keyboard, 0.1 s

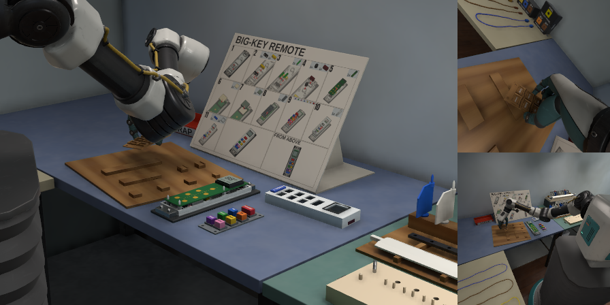R -189 518 1660, -2 100 1, -88 -2 48, 28, tips 15 18 124, 16 77 125, 7 45 63, -10 43 56, -22 42 51. Base. Camera 582, 0 32 95, 100 1 0

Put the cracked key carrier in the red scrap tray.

> a1 f1 w1 x15 B 19 -14 3.0
